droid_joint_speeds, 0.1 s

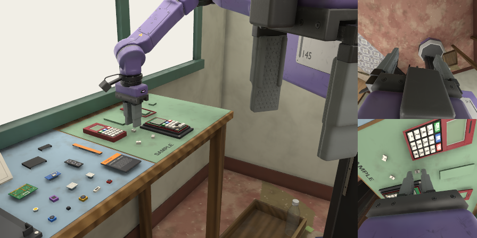R joints 118 57 32 97 85 66 -24, 493 -370 36, 0 0 -100, 57 -82 0, 23. L joints 161 -14 -30 101 46 -82 -10, 462 362 326, 0 0 -100, 0 -100 0, 94. Torso joints 742. Base. Camera 640 590 432, -27 -89 -37, -96 29 1

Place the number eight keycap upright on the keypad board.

[-0.05, 0.00, 0.00, -0.01, -0.01, -0.05, 0.03, 0.76, 0.00, 0.00, 0.00, 0.00, 0.00, 0.00, 0.00, 0.00, 0.000, 0.000, 0.000, 0.00]
